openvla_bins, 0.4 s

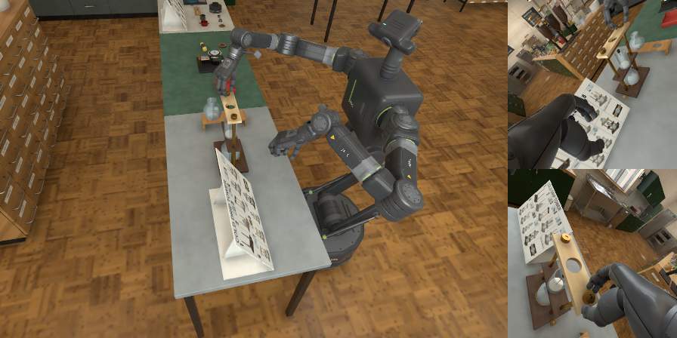R -114 -336 1291, -6 65 76, -61 57 -54, 30, tips 15 24 125, 24 69 126, 6 69 126, -10 41 66, -21 39 60. L 109 -52 1068, -6 65 76, 95 27 -16, 40, tips 15 -19 124, 24 -74 126, 7 -74 125, -10 -40 66, -21 -39 60. Base. Camera 1101, 6 -65 -76

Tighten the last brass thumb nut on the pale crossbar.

128 128 128 128 128 128 12 127 133 128 128 121 128 128 124 128 128 128 128 128 128 128 128 128 128 128 128 128 108 128 128 128 128 128 128 128 128 128 128 128 128 128 128 128 128 128 128
